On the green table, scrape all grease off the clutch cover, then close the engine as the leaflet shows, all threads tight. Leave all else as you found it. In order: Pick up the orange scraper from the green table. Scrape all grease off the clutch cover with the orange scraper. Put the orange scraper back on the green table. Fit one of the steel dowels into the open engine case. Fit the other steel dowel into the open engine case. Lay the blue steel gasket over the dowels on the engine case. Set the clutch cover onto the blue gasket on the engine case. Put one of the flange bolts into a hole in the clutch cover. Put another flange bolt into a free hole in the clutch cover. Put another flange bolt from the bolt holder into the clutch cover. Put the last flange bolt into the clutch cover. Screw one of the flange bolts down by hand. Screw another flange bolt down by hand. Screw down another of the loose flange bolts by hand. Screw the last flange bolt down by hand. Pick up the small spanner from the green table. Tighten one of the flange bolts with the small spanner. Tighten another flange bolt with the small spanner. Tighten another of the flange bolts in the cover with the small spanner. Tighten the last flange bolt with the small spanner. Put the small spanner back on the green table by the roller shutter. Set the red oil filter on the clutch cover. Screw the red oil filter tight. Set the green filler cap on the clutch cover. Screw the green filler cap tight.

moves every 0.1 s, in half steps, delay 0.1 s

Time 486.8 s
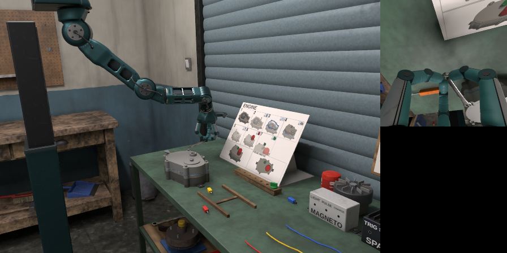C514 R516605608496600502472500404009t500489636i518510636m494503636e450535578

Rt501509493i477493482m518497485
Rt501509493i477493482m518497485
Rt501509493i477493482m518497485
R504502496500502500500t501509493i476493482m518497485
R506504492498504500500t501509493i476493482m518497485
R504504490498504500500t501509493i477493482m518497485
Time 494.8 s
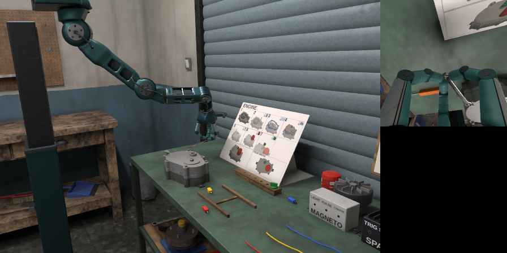C514 R516605608496600501472500404009t500489636i518510636m494504637e450535578

Rt501506496i479495486m513498490
Rt501506496i479495486m513498490
R498500500500498500500t501506496i479495486m513498490
R492504504500492502500t501506496i479495486m513498490
R486506509500488502500t501506496i479495486m513498490
Rt501506496i479495486m513498489
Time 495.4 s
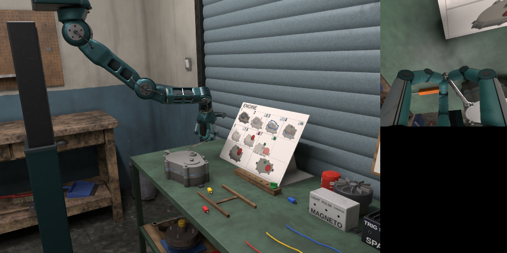C514 R515606609495600501476500403009t500489636i518510636m494504637e450535579

Rt501506496i479495486m513498489
Rt501506496i479495486m513498489
Rt501506496i479495486m513498489
Rt501506496i479495486m513498489
R500500498498498500500t501506496i479495486m513498489
R498500496t501506496i479495486m513498489
R496500494498500502500t501506496i479495486m513498489
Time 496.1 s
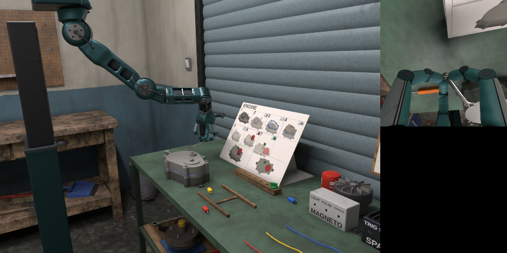C514 R514606609495600500478499402009t500489636i518510636m494504637e450535579

R496500490t501506496i479495486m513498489
R496500490t501506496i479495486m513498489
R494500490i479495486m513498489
R494500490i479495486m513498489
R496500490t501506496i479495486m514498489
